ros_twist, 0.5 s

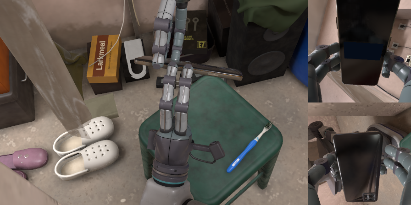R 406 -335 865, -23 74 -63, 23 -58 -78, 83, tips 0 -51 145, 12 49 146, -12 49 147. L 368 -328 858, 27 -74 62, 22 -58 -79, 70, tips 0 48 145, 12 -38 146, -12 -38 147. Camera 202 -67 1322, 33 -36 -87, -84 -53 -10

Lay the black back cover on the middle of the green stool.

right_twist: {linear: {x: -0.001, y: 0.001, z: 0.002}, angular: {x: -0.01, y: 0.00, z: 0.00}}
right_gripper: {position: 0.071}
right_thumb: {thumb_x: 0.000, thumb_y: 0.014, thumb_z: 0.000}
right_index: {index_x: 0.000, index_y: -0.011, index_z: 0.000}
right_middle: {middle_x: 0.000, middle_y: -0.011, middle_z: 0.000}
left_twist: {linear: {x: 0.000, y: 0.000, z: 0.000}, angular: {x: 0.00, y: 0.00, z: 0.00}}
left_gripper: {position: 0.055}
left_thumb: {thumb_x: 0.000, thumb_y: 0.000, thumb_z: 0.000}
left_index: {index_x: 0.000, index_y: 0.000, index_z: 0.000}
left_middle: {middle_x: 0.000, middle_y: 0.000, middle_z: 0.000}
